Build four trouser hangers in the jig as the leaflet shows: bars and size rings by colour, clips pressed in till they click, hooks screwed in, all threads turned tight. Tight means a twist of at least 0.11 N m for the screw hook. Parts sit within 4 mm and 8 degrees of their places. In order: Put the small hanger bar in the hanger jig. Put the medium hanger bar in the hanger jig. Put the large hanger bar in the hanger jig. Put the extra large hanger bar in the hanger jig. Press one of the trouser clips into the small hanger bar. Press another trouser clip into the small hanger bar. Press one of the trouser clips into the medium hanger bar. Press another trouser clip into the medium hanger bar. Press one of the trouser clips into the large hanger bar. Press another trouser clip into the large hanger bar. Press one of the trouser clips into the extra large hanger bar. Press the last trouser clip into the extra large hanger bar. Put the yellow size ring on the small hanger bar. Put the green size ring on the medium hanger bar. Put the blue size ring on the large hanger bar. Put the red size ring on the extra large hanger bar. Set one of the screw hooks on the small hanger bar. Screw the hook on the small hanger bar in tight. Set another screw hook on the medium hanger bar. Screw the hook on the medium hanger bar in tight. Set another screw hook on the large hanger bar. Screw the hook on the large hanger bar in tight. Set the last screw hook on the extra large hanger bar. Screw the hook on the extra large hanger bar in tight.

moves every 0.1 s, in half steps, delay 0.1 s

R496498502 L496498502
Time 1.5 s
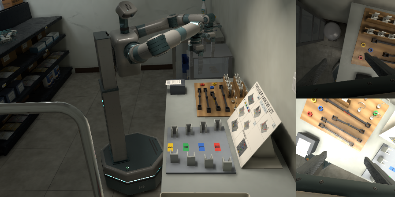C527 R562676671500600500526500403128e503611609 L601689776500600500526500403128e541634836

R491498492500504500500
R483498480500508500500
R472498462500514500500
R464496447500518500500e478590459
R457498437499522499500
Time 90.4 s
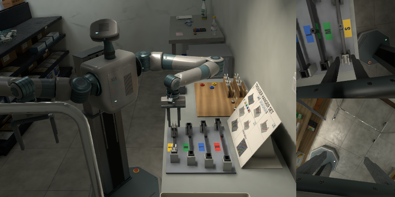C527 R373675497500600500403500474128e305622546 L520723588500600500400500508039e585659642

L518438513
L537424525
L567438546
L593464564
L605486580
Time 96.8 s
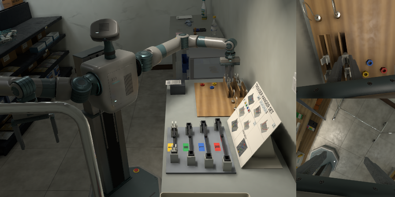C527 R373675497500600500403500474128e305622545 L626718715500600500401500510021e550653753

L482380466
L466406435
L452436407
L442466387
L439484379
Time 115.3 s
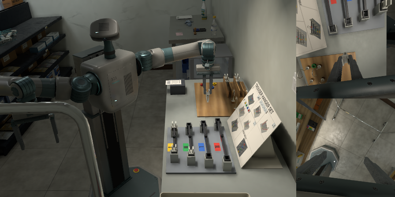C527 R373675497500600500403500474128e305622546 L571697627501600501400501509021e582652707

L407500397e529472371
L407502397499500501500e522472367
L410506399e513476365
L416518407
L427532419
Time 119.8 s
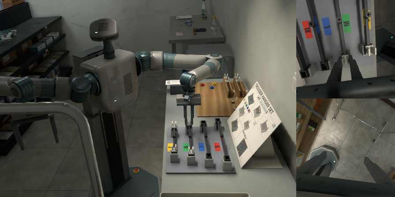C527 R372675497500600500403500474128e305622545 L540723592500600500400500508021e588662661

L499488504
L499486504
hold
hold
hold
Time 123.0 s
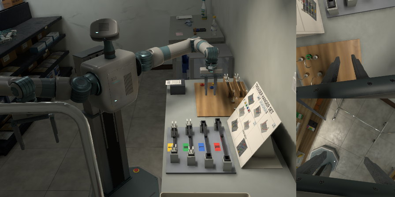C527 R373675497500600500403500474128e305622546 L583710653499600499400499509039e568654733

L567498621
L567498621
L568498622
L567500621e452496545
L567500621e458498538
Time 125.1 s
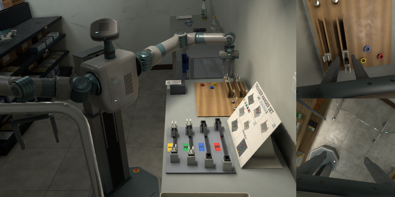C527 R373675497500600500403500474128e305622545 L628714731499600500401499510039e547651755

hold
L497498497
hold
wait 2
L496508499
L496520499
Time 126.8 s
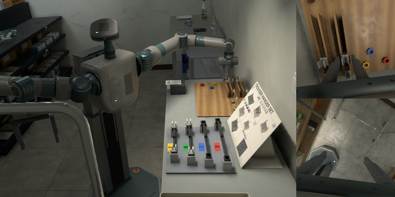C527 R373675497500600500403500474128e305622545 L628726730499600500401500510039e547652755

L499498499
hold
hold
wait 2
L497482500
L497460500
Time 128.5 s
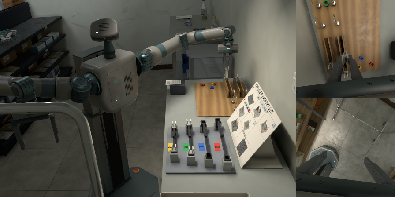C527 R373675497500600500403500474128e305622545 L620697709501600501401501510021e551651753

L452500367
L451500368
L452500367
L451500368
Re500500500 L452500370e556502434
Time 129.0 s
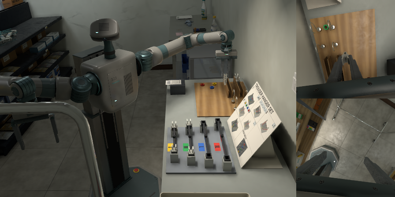C527 R373675497500600500403500474128e305622545 L611696681501600500401501510021e559652744

L451498371
L452496370
L451498371
L451498371499498501500
L453498373
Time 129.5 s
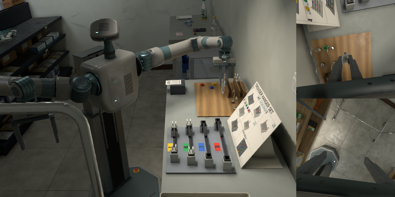C527 R373675497500600500403500474128e305622545 L600697652500600500401500510021e572652728

L454498371e552498393
L454498371e547492387
L454498371
L453500373
L453498373
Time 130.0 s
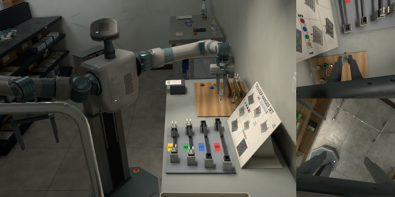C527 R373675497500600500403500474128e305622546 L591697623500600500400500509021e583652705

L451498371e524474377
L453498373e517468376
L453498373
L454498374
L454498371
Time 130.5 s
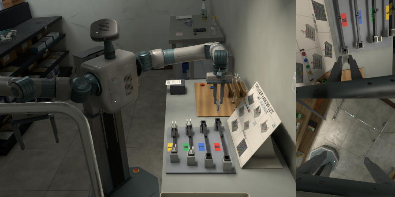C527 R373675497500600500403500474128e305622546 L580697595500600501400500509021e588648677

L455500372
L454500371
L453498373
L453498373499498499500e468486370
L454498374
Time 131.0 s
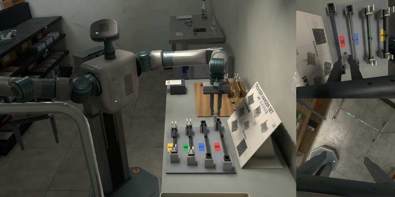C527 R373675497500600500403500474128e305622546 L571697566499600501400499509021e586647648

L454498374
L454502374
L456508375
L460520385
L466532400
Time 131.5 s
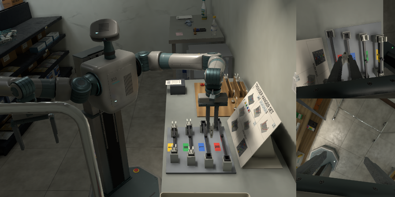C527 R373675497500600500403500474128e305622546 L560697538500600501400500508021e575645620

L474540429
L486540458
L495532482
L498522496
Le499502499
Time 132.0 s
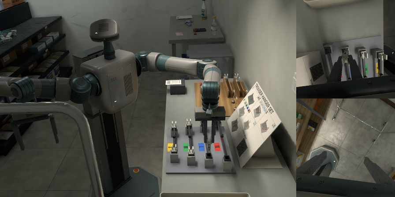C527 R373675497500600500403500474128e305622546 L555705523500600500400500508021e567649606

L500504503
hold
hold
hold
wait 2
L502498504
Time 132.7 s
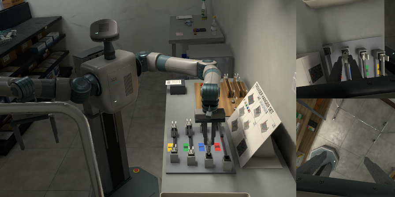C527 R373675497500600500403500474128e305622546 L555707522500600500400500508021e567649606

L502498507
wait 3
L500498503
hold
hold
L500504503
L499514504
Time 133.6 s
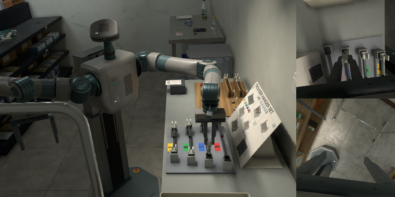C527 R373675497500600500403500474128e305622546 L555707523500600500400500508021e567649607

L499522504
L499526504
L500520503
hold
hold
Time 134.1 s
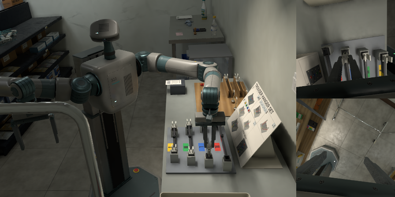C527 R373675497500600500403500474128e305622546 L555712523500600500400500508021e568652607

hold
L499506501
L499516501
L500532503
L500542503
L500544503
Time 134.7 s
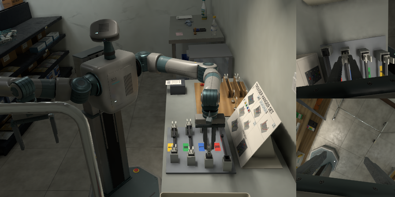C527 R373675497500600500403500474128e305622546 L555714523500600500400500508021e568654607

L500540503
L499534504
L499526504
L500522503
L500524503
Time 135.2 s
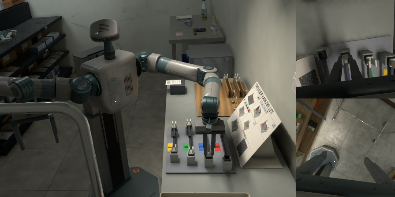C527 R373675497500600500403500474128e305622546 L555722523500600500400500508021e568659607

L500526503
L500522503
L499512504
L499502504e500494500
L499494504
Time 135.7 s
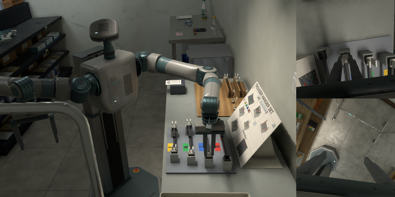C527 R372675497500600500403500474128e305622546 L555723523500600500400500508021e568659607

L499488504
L499486504
hold
hold
hold
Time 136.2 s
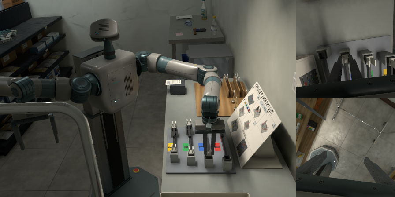C527 R373675497500600500403500474128e305622546 L555721523500600500400500508021e568658607

hold
L500502503
L500508503
L500510503
L500506503500500500518
hold
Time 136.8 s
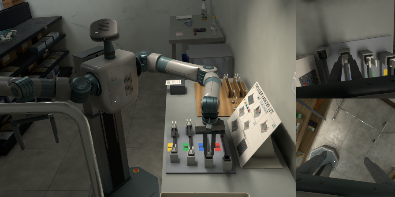C527 R373675497500600500403500474128e305622546 L555723523500600500400500508021e568658607

hold
hold
L499496501
L499482501
L500464506
L509440524
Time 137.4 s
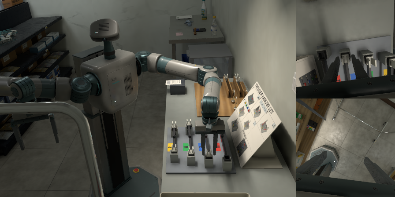C527 R373675497500600500403500474128e305622546 L555722523500600500400500508039e568658607

L518428546
L535440579
L546462605e554482590
L554482623e559492611
L555492628
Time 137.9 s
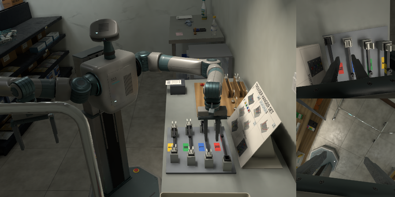C527 R373675497500600500403500474128e305622546 L561710536501600499400501508039e575652618

L555496628
L553500630
L555500628
L556500630
L555500628e519500624
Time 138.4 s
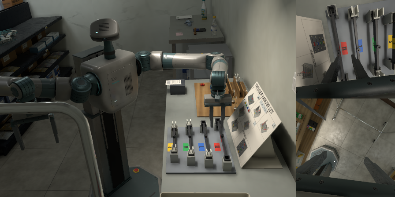C527 R373675497500600500403500474128e304622546 L574710564501600499400501508039e586653645

L555500628501502501500e515498625
L555498628e508498624
L555498628e501500626
L555500628
L555500628
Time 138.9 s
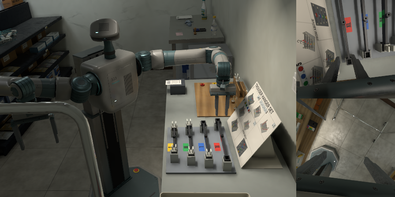C527 R373675497500600500403500474128e304622546 L586710591500600499400500509039e589653673

L555498628
L555500628
L553500627
L554500626
L556498627e465496603
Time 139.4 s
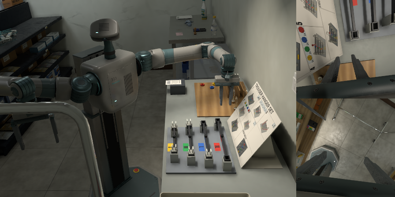C527 R373675497500600500403500474128e305622546 L598710619500600500400500509039e585654700

L556498627e462494597
L555500628e459496592
L553500627e457498585
L553500627e458498578
L554498626501502499500
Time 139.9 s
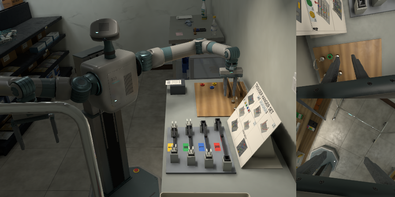C527 R373675497500600500403500474128e305622546 L610710646499600500400499509039e576654721

L554498626
L554498626
L553498627
L553500627
L553500627
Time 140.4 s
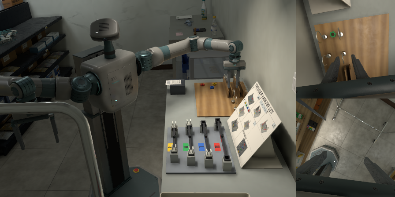C527 R373675497500600500403500474128e305622546 L622710674499600500401499510039e567653735

L554498626
L554498626
L553498627
L553500627
L554500626
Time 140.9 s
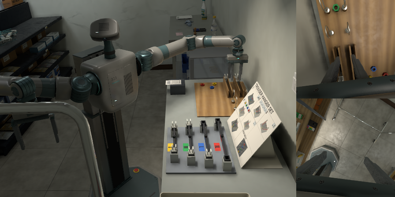C527 R373675497500600500403500474128e305622545 L635710701499600500401499510039e562653742

L551502620
L546506611
L537510588
L528514565
L517514539
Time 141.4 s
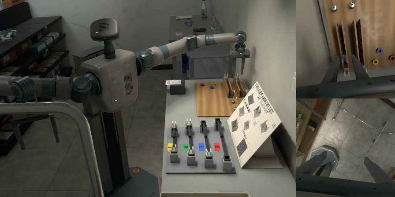C527 R373675497500600500403500474128e305622545 L645712725499600499401499510039e562653741

L508512521
hold
hold
hold
hold
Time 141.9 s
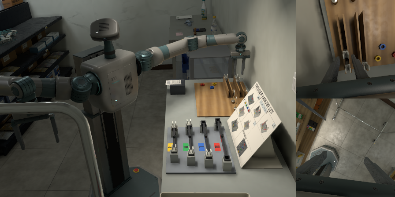C527 R373675497500600500403500474128e305622545 L647714729500600500401500510039e563654740

hold
hold
L496498499
hold
L496496499
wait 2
L497498500
hold
L497502500
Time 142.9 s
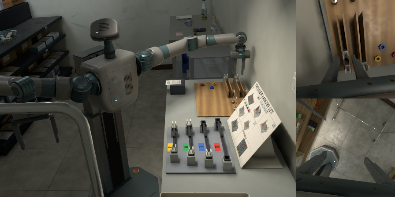C527 R373675497500600500403500474128e305622545 L647714728500600500401500510039e563654740

L497512500
L496526502
L496540502
L497546500
L497542500
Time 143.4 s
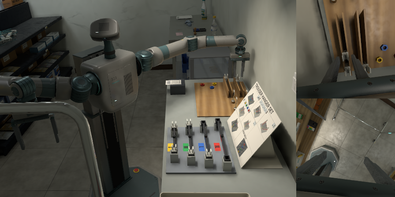C527 R373675497500600500403500474128e305622545 L646720728500600500401500510039e563654741

L497530500
L497520500
L497510500
hold
hold
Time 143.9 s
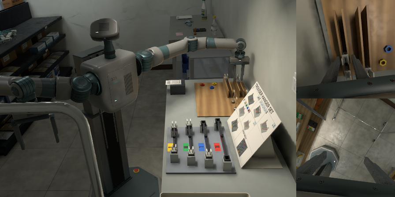C527 R373675497500600500403500474128e305622545 L646726728500600500401500510039e563655741

hold
L497498500500500500460
hold
hold
hold
hold
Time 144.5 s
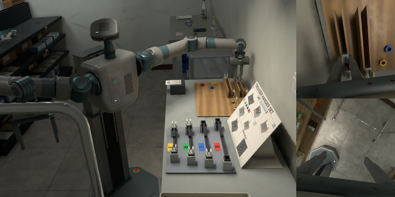C527 R373675497500600500403500474128e305622545 L646726728500600500401500510021e563655741

hold
L499482501
L499460501
L499424501
L496396499
L488380487
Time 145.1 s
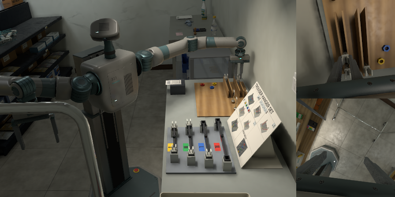C527 R373675497500600500403500474128e305622545 L646720728500600500401500510021e563654741

L477380469
L458404439
L442434414
L430464395
L424484387
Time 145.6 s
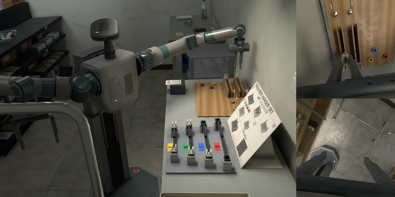C527 R373675497500600500403499474128e305622545 L641698719501600501400501510021e562652742

L421494384
L421498384
L422500383
L422500383
L422500380
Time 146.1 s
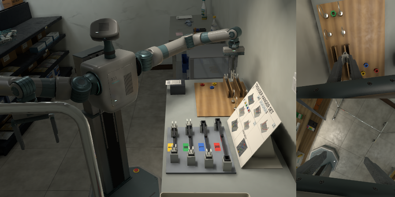C527 R373675497500600500403499474128e305622545 L625696695501600501400501510021e560652744

L421500382
L422502383
Re499500501 L422502383e533500460
L422500383
L422498383499498501500
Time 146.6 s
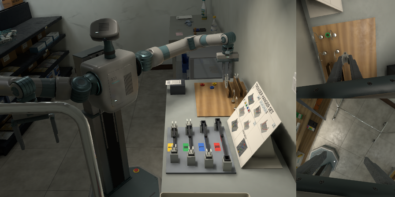C527 R373675497500600500403500474128e305622545 L609696670501600501401501510021e565653738

L422500383
L422500383
L422500383
L422500386
Re499500501 L422500386e547498402
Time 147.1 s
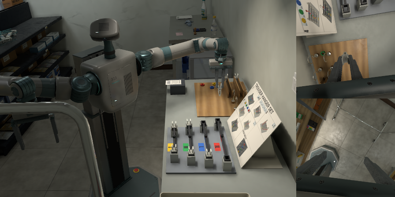C527 R373675497500600500403500474128e305622546 L593696644501600501400501509021e575653723

L424498387
L424498387
L425498386
Re501498499 L425502386e531480381
L425508388e524476382
